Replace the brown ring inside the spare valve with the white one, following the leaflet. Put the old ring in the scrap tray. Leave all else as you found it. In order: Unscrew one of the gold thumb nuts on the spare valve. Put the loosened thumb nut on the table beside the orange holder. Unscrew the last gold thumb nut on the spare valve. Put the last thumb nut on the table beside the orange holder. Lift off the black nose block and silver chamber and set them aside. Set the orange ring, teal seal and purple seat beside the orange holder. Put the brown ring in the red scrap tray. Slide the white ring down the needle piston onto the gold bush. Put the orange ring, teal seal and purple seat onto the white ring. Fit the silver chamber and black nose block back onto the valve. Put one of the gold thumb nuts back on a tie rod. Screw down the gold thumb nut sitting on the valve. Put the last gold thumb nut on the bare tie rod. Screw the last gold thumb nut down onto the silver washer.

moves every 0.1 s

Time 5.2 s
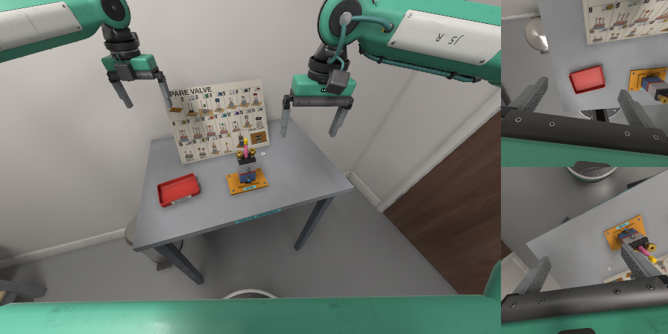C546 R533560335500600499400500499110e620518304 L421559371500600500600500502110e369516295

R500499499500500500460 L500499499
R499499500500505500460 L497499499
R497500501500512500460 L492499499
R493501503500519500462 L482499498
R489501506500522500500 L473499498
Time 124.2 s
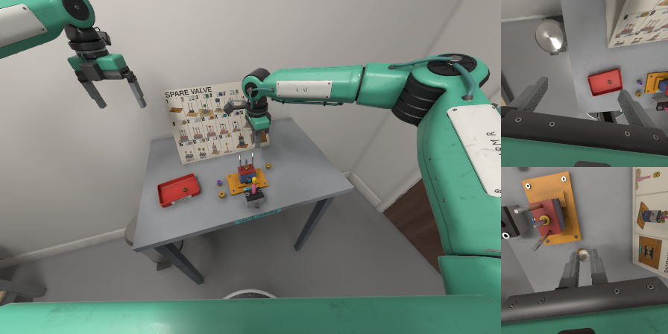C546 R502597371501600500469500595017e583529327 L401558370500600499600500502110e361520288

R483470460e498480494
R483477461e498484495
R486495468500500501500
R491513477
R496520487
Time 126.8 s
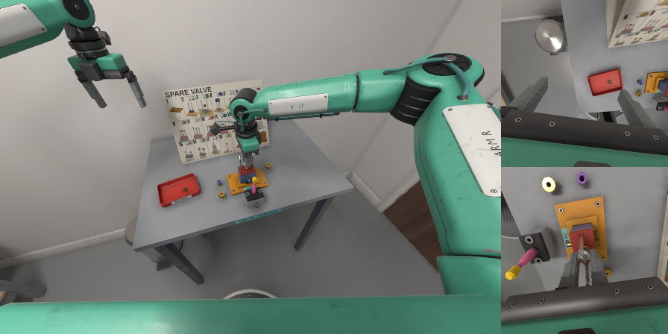C546 R494606355500600500469500595017e581529328 L401558370500600499600500502110e361520288

R501505499
R501505499
R501504499
R501504499
R501504499
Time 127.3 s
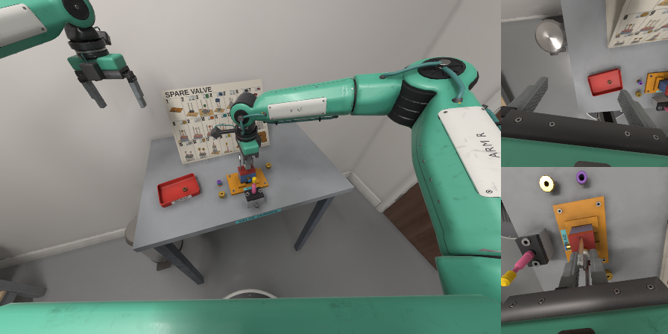C546 R494609355500600499469500595017e581531328 L401558370500600499600500502110e361520288

hold
R501499499
hold
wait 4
R501499499500500500513
hold
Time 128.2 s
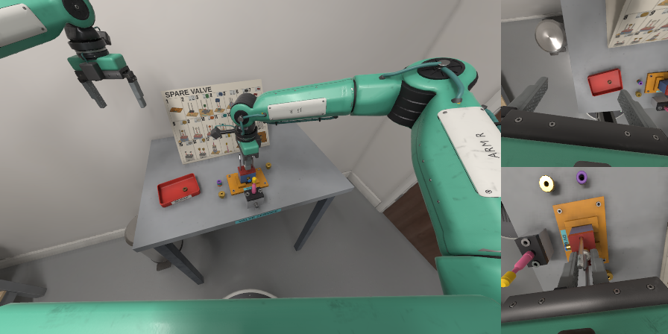C546 R494609355500600499469501595029e581531328 L401558370500600499600500502110e361520288

hold
hold
R501498499
R501491499
R501482499
R498468498
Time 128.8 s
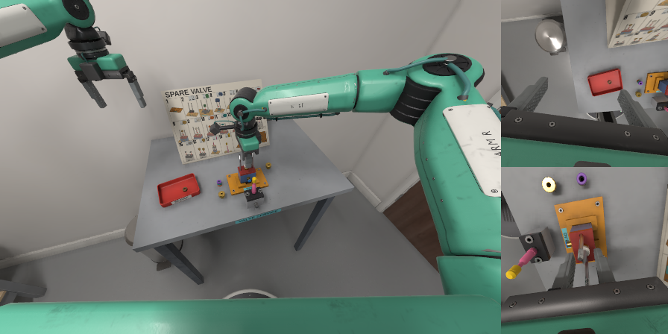C546 R494604355500600499469501595030e581530328 L401558370500600499600500502110e361520288

R493459497
R482464495
R472480493
R464502493
R461521493e462512508
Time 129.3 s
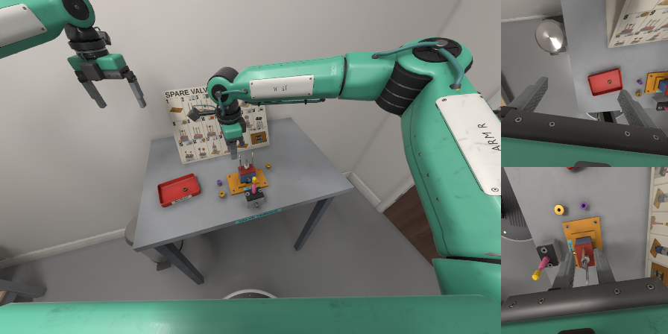C546 R480595352500600499469501595030e572524328 L401558370500600499600500502110e361520288

R464534493500499501500e464517508
R470540493
R480543495500500501500
R488543496
R494533498
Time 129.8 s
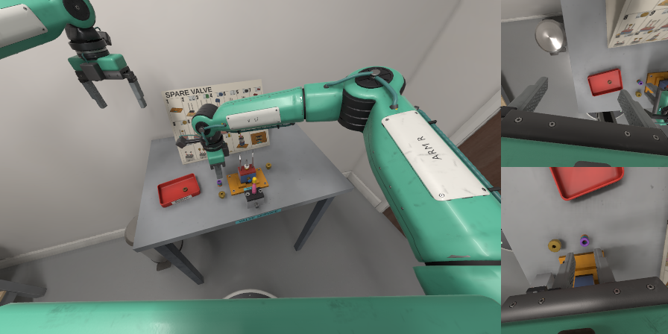C546 R468617350500600499469501595030e557536331 L401559370500600499600500502110e361520288

R498522498
R500510499
hold
hold
hold
R501505499
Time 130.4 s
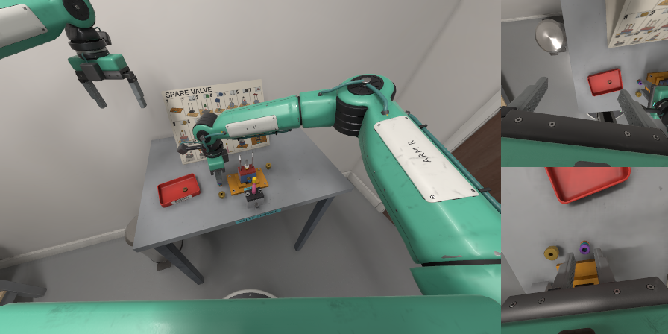C546 R467621350499600499469501595030e556539332 L401559370500600499600500502110e361520288

R501511499
R501516499
R501517499
R501516499
R501512499
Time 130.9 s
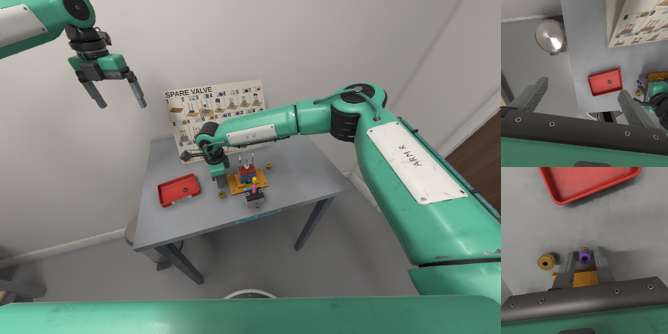C546 R467629350499600499469501595030e555544333 L401559370500600499600500502110e361520288

R501506499
R501502499
hold
hold
R501499499500500500483
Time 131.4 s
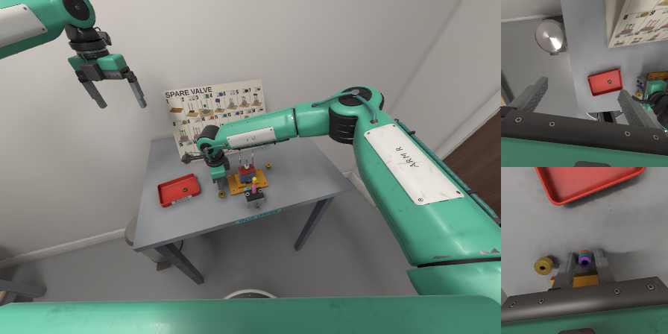C546 R467631350499600499469501595030e555545333 L401559370500600499600500502110e361520288

hold
hold
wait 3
R501497499
R501490499
R501479499
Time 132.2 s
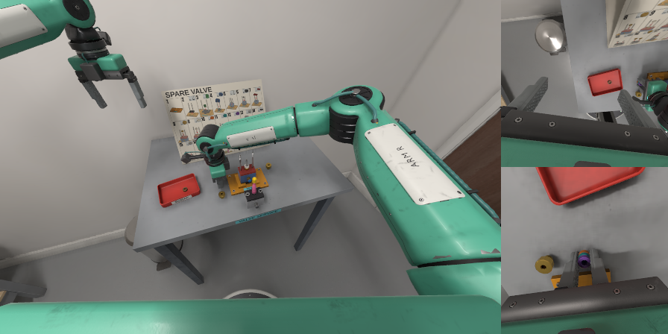C546 R467630350499600499469501595017e555544333 L401559370500600499600500502110e361520288

R502464499e502479497
R505451499
R510445500
R516446502
R525450503500501500500
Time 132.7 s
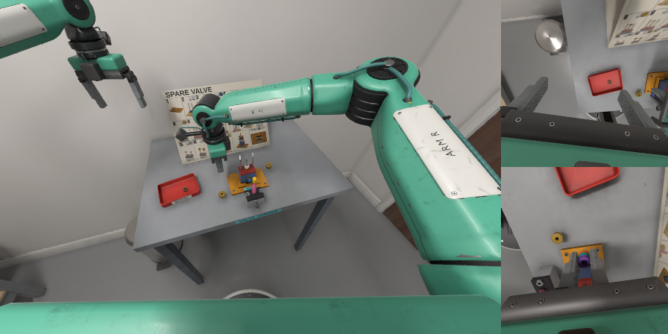C546 R471605351499600499469500595017e561530330 L401559370500600499600500502110e361520288

R533454504
R540462506
R543473506
R538495505e529499495
R528514504e520506498
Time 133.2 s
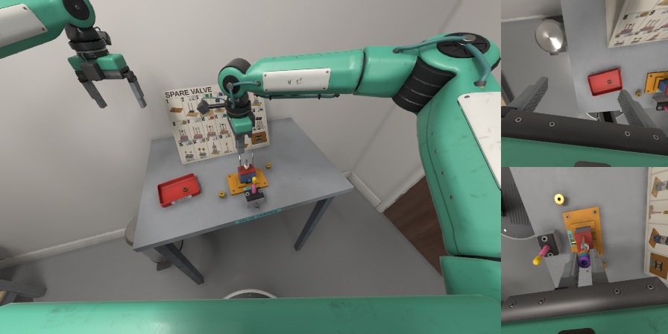C546 R490590354499600499470500595017e579523326 L401558370500600499600500502110e361520288

R515522502500500499500
R506520501
R501512499
hold
hold
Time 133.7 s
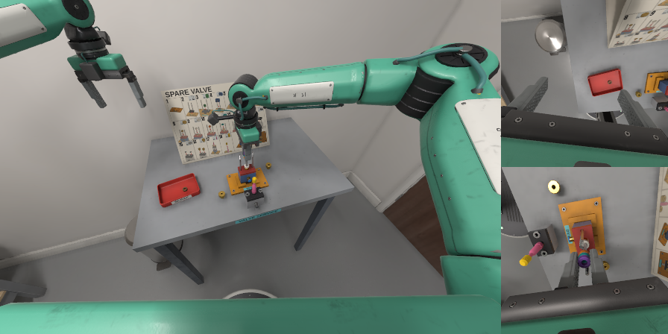C546 R494598355500600499470501595017e582526326 L401558370500600499600500502110e361520288

hold
hold
R502501499
R502503499500499500500
R502505499
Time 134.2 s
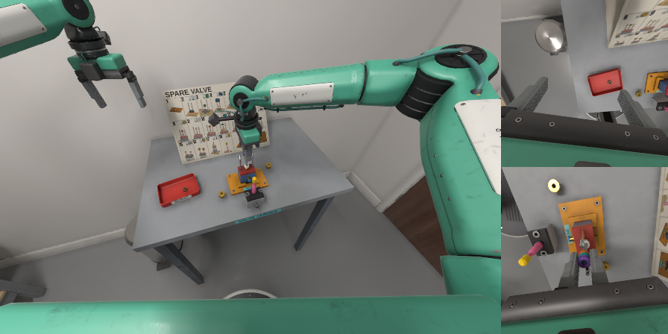C546 R494599355500600499469501595017e582526326 L401558370500600499600500502110e361520288

R501505499
R501504499
R500504499
R501504499
R501504499
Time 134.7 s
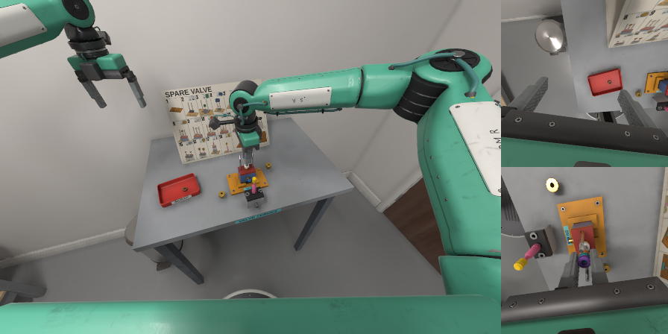C546 R494602355500600499469501595017e582528327 L401558370500600499600500502110e361520288

R501504499
R501504499
R501504499
R501504499
R501505499
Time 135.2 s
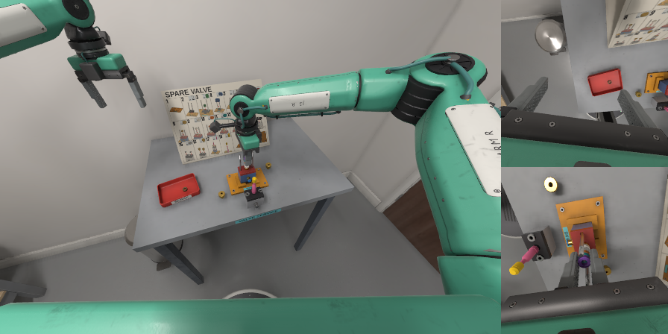C546 R494604355500600499469501595017e582529327 L401558370500600499600500502110e361520288

R501505499
R501504499
R501504499
R501505499
R501504499
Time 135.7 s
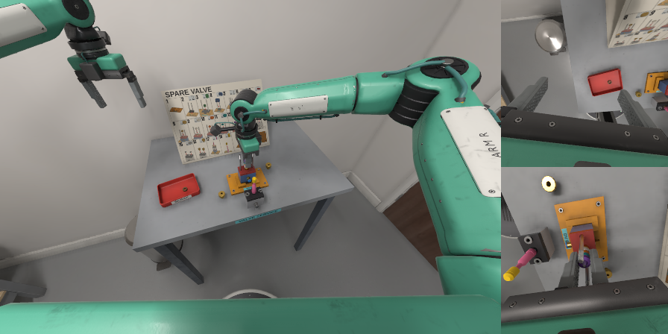C546 R494607355500600499469501595017e582531328 L401558370500600499600500502110e361520288

R501502499
hold
hold
R501500499500500501539
hold
R501500499500500500500
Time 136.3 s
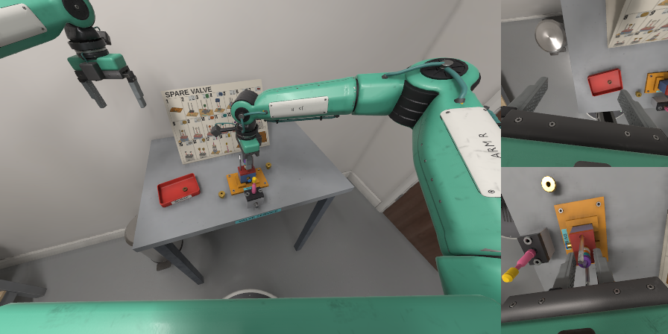C546 R494608355499600499469501595039e582531328 L401558370500600499600500502110e361520288

hold
hold
hold
R501494499
R501486499
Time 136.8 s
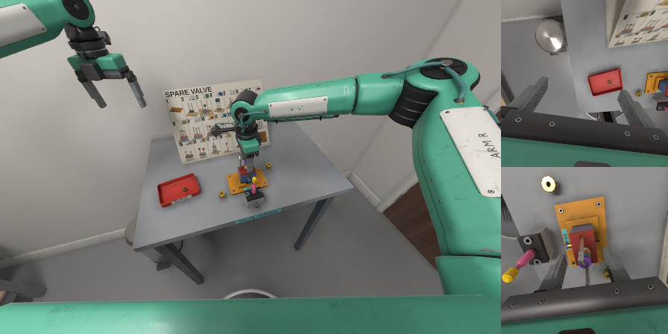C546 R494607355500600499469501595056e582531328 L401558370500600499600500502110e361520288

R501474497
R500463495
R497462489501500498500e494477494
R495470482502500493500
R493482475504500488500
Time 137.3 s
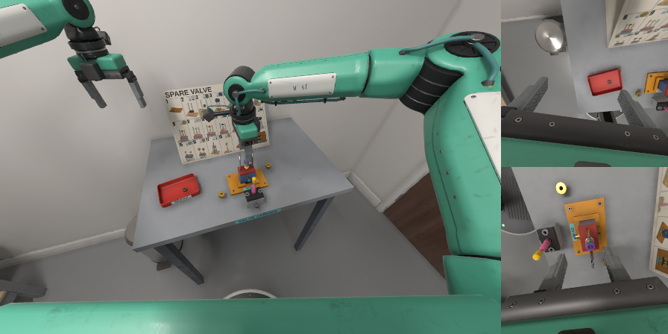C546 R493591351504600501469501595056e580521325 L401558370500600499600500502110e361520288

R492495472505500485500
R493506470505500483500
R493513468506501482500
R494518469506500482500
R498521473506500482500
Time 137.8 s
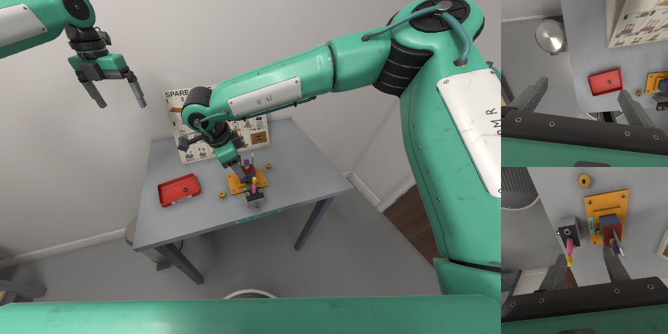C546 R489595335535593511469500595056e559513324 L401559370500600499600500502110e361520288

R504527478505500486500e462504499
R509536484503500492500e478512503
R512537490e492517506
R513528496
R509516499
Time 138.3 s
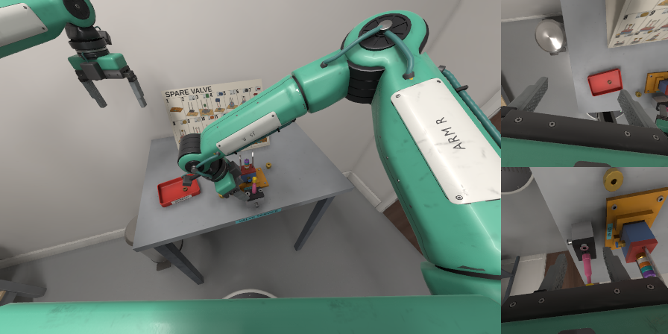C546 R493611328547587515469500595056e549517325 L402558370500600499600500502110e361520288

R504506499
R501501499500500500500
hold
hold
R504505501
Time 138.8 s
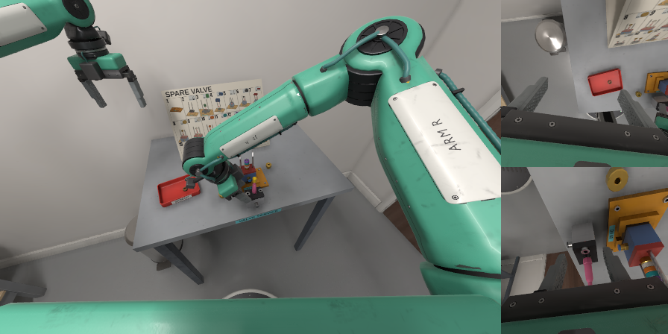C546 R494613328547587515469500595056e549518325 L401558370500600499600500502110e361520288

R508512502
R511517502
R512518503
R511517503
R509514501
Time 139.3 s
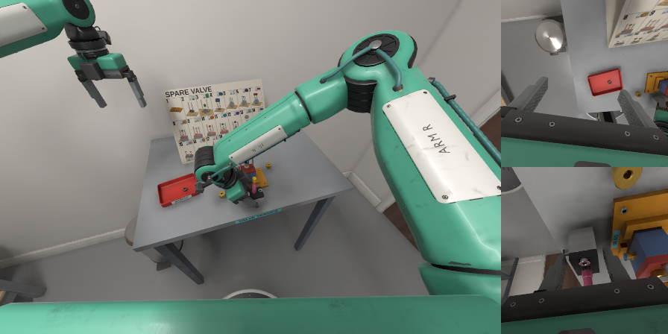C546 R498622330547587515469501595056e551523327 L401558370500600499600500502110e361520288

R506507500
hold
hold
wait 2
R501500499500500500460
R501500499500500500460
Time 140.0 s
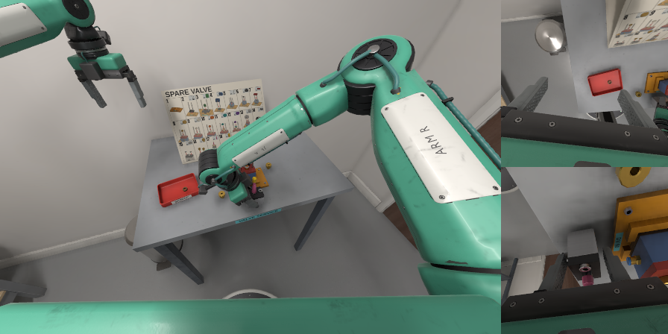C546 R500624330547587515469500595048e552524328 L401558370500600499600500502110e361520288

R501499499500500500460
R501499499500500500490
R501499499500500500490
R501499499500500500490
R501498499
R500492499
R500484500
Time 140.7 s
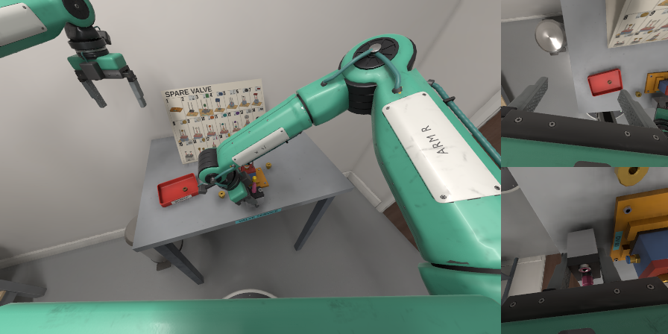C546 R500622330547587515469501595040e552524328 L401558370500600499600500502110e361520288

R500472502
R499461505
R497452511e506476491
R496448518e505476490
R494448523e503480491
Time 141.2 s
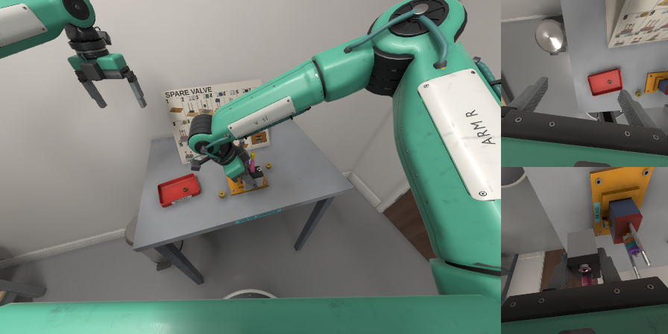C546 R498600337547587515469501595040e556513324 L401558370500600499600500502110e361520288

R494451526e500484492
R493454527e497487493
R493458527e494491494
R494469525e491496497
R495483522500501500500e490501500
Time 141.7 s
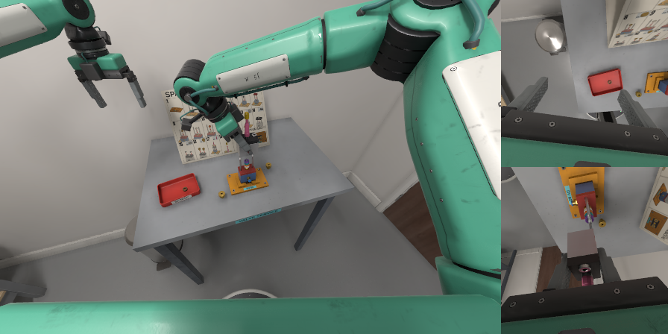C546 R494580352547587514469501595040e556506320 L401558370500600499600500502110e361520288

R497498513
R499507505
R501506501
hold
hold
hold
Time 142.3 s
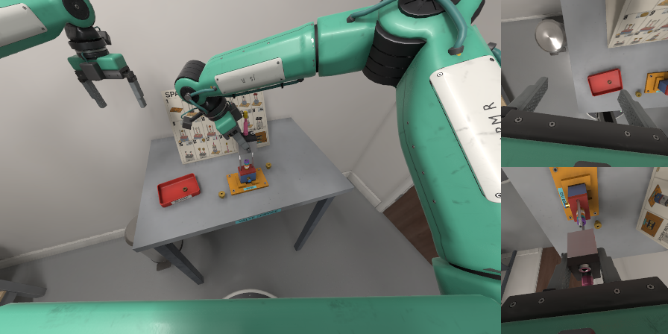C546 R493582354547587514470501595040e554508321 L401558370500600499600500502110e361520288

R501499499
R501501499
R501503499501500499500
R501503499
R501503498
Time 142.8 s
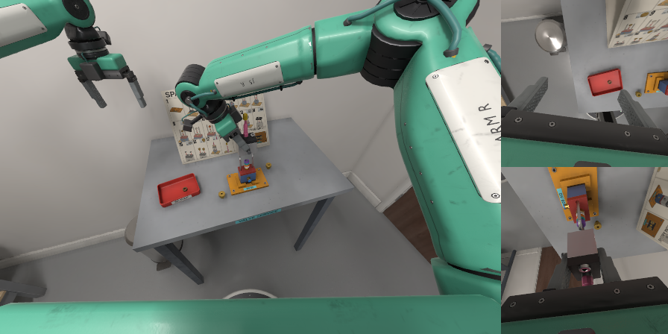C546 R493584355548586514470501595040e553509321 L401558370500600499600500502110e361520288

R501504498
R501504499
R501504499
R501504499
R501504499
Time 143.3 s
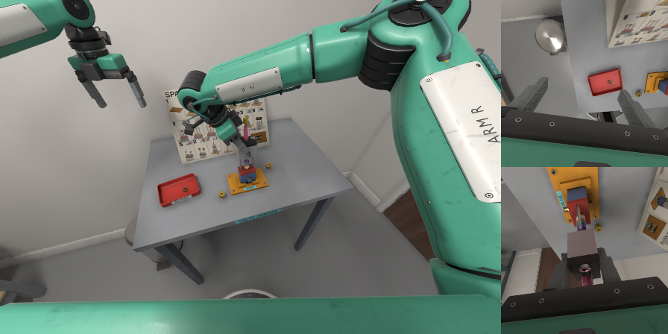C546 R493587355548587514470501595040e553510322 L401558370500600499600500502110e361520288

R501503499
R501503498
R501504498
R501504499
R501504499
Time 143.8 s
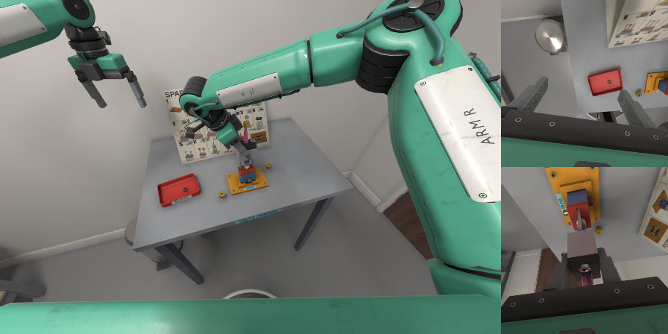C546 R493590355548587514470501595040e553512323 L401558370500600499600500502110e361520288

R501503499
R501503498
R501504498
R501504499
R501504499
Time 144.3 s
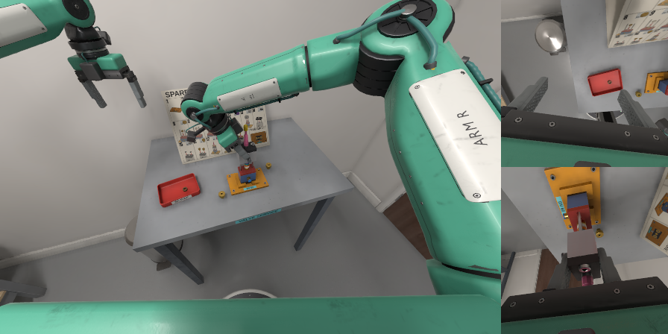C546 R493593354548587514470501595040e552513323 L401558370500600499600500502110e361520288

R501503499
R501503499
R501503499
R500504498
R500504498
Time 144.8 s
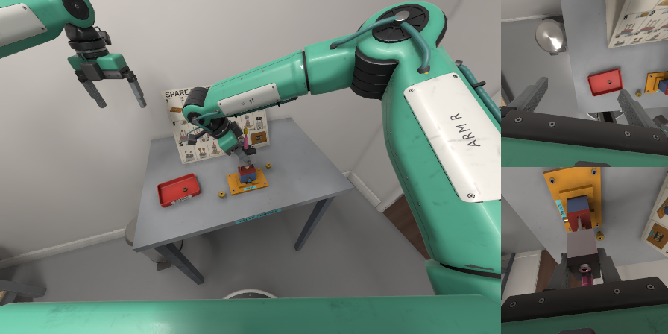C546 R493596354548587514470501595040e552515324 L401558370500600499600500502110e361520288

R501504499
R501504499
R501503499
R501503499
R501504499
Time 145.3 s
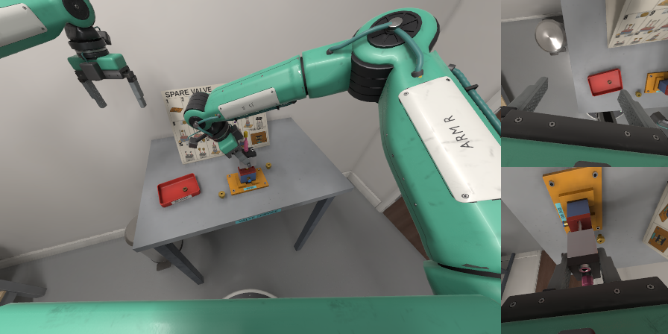C546 R493599355548587514470501595040e552516325 L401558370500600499600500502110e361520288

R501504499
R501503499501499500500
R501503499
R501504499
R501504499
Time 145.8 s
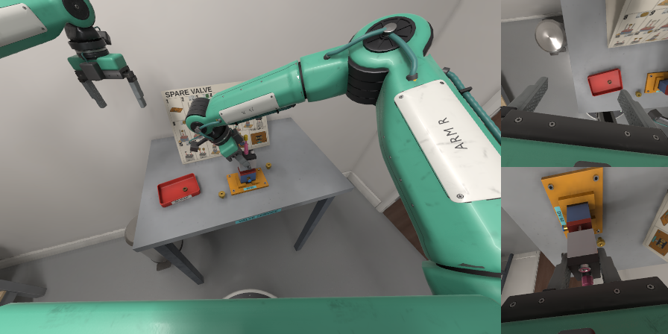C546 R493602355548586515469500595040e551518325 L401558370500600499600500502110e361520288

R501504499
R501503499
R501503499
R501504499
R501504499
